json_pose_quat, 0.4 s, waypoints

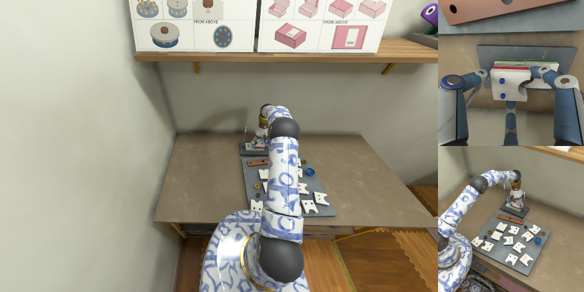R 664 -104 73, 1 -5 -100, 49 87 -4, 64, tips 0 -42 147, 35 20 146, -33 19 146. Base. Camera 18 152 776, 66 1 -75, 1 -100 0
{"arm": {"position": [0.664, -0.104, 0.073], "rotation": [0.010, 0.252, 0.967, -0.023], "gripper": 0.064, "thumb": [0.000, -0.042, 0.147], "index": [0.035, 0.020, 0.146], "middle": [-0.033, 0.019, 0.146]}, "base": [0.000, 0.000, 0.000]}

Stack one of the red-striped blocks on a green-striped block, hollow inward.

{"arm": {"position": [0.664, -0.106, 0.059], "rotation": [0.005, 0.252, 0.967, -0.024], "gripper": 0.049, "thumb": [0.000, -0.035, 0.145], "index": [0.027, 0.013, 0.144], "middle": [-0.028, 0.014, 0.144]}}
